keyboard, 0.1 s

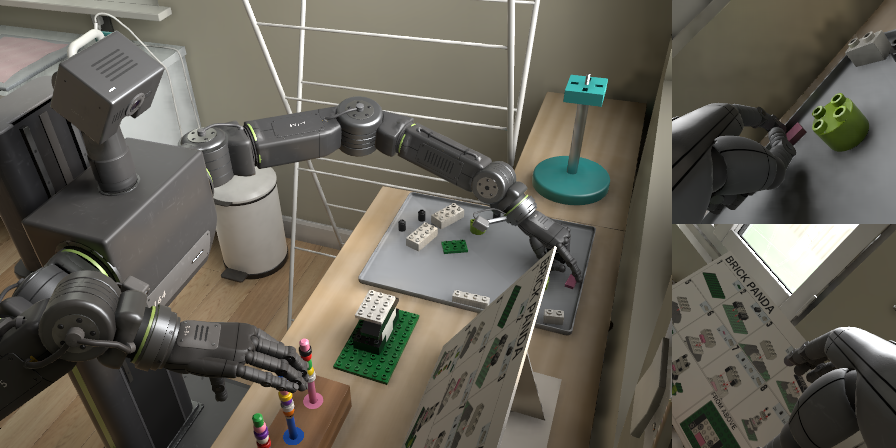R -128 568 460, 34 94 1, 94 -34 3, 81, tips 13 -10 103, 18 89 104, 3 90 105, -11 90 102, -24 88 86. L 344 853 913, 24 95 -22, -70 32 63, 0, tips 28 -65 80, 24 -92 102, 5 -34 53, -8 -31 50, -18 -32 46. Base. Camera 854, -5 61 79, 100 8 0

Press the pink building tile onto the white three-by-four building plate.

L> a1
